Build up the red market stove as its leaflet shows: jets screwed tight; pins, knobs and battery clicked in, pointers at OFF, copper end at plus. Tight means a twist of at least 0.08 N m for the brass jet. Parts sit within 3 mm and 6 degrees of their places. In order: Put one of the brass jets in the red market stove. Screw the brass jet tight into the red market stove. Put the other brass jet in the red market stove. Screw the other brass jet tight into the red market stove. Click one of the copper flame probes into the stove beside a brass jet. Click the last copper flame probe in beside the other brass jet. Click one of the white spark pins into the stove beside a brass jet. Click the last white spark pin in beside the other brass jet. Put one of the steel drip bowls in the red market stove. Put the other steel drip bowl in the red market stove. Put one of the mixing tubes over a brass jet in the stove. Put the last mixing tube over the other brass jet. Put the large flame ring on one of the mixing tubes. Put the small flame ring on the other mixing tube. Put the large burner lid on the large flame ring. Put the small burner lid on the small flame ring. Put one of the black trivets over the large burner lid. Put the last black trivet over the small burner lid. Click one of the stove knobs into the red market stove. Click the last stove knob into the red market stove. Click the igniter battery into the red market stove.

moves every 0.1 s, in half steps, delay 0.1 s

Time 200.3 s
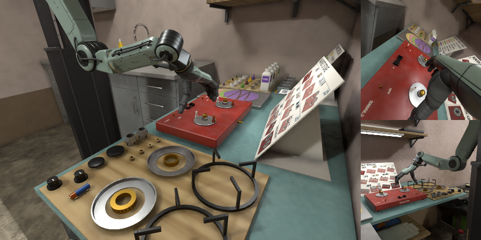C525 R515566420506600503569494572115t517463633i525650630m505643632r483635633e419519433

Rt502495495m500507497r500513493
Rr500508495
Rt501503503i500500501m500499501r500500501
R496500492t501505504i500496505m500495505r500495505
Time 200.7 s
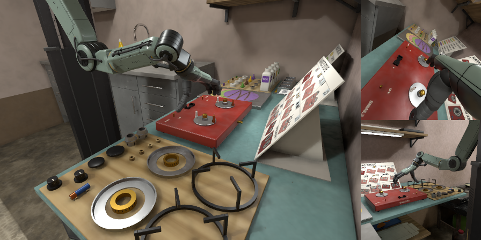C525 R515566420506600503569494572115t519457626i527655626m505656627r484656623e419519433

R490502480t500505503i500495505
R481504457499500502500t500503501i500494505m500495505r500495505
R471506435t500504505i500494506m500495505r500495505
R465508418m500495504
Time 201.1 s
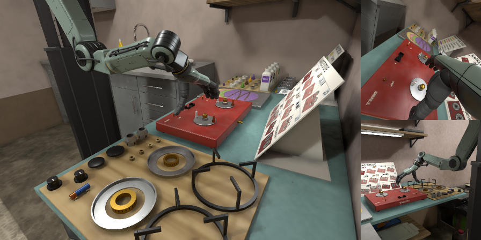C525 R512567413505600503569494572115t519462630i527650632m505650633r484650629e418519431

R458510407499500502500t500504505i500497503
R457512403499500504500t500502501i500497501
R457514403t500498498i500499500
R456522405t500500499
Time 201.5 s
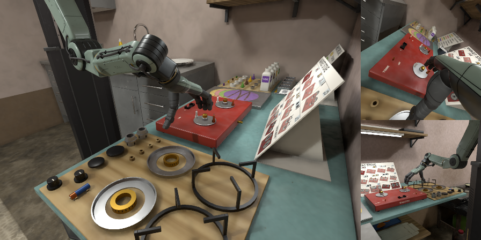C525 R503569393504600503569495572115t520466635i527645636m505646636r484647632e417517423

R458528405499500504500t500501500i500498501m500499500
R462528413t500505503i500496502m500498501
R466526425t500506503i500496502m500498501
R474520445m500498501
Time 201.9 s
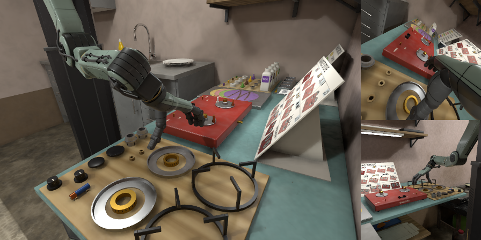C525 R493575373503600503569496572115t520468636i527642637m505645636r484647632e418512411

R484512465
R493506485
hold
Rt500499500
